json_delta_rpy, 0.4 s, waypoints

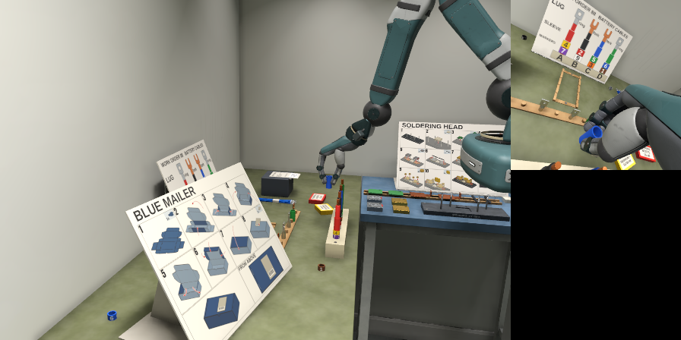R 484 -102 998, 5 10 -99, 91 -42 1, 9, tips 15 35 124, 24 59 126, 6 60 125. Base. Camera 404 1140 1339, 23 -94 -25, -97 -24 0

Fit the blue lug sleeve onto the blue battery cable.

{"arm": {"position": {"x": -33.8, "y": -35.5, "z": 11.5}, "rotation": {"roll": -0.1, "pitch": 0.6, "yaw": -5.7}, "grip": 0.00, "thumb": {"thumb_x": 1.0, "thumb_y": 10.9, "thumb_z": -3.5}, "index": {"index_x": -1.2, "index_y": -5.2, "index_z": -2.1}, "middle": {"middle_x": -0.1, "middle_y": -5.4, "middle_z": -2.1}}, "base": {"forward": -0.1, "left": 0.0, "turn_left": 0.0}}
